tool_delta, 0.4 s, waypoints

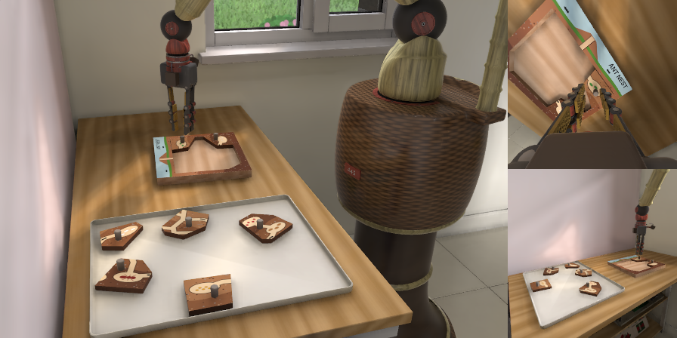R -202 508 1338, 0 100 0, -93 0 37, 31. Base. Camera 594, 0 44 90, 100 -1 0

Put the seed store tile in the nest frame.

R634412495501501523500 B500500500
